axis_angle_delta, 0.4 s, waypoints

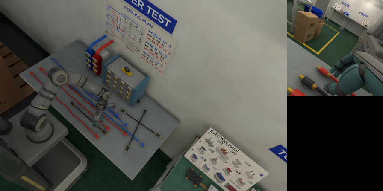R 342 -200 75, -7 -32 -94, -100 -2 8, 24, tips 12 21 104, 18 58 105, 4 57 105. Base. Camera -60 -570 1392, 50 19 -84, 61 -77 19

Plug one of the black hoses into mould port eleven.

position: 0.0 -0.1 -1.0; rotation: 0.02 0.04 -1.00 1.6; gripper: 2.4; thumb: 0.0 0.0 0.0; index: 0.0 0.0 0.0
base: 0.0 0.0 0.0
